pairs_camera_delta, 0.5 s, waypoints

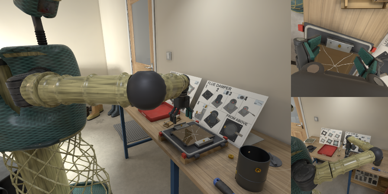R 213 133 982, 5 94 34, 90 -19 40, 104. Base. Camera 568, -6 -94 -33

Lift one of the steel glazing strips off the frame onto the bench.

position x=+4 y=+37 z=+13 | base forward=+0 left=+0 turn_left=+0.0
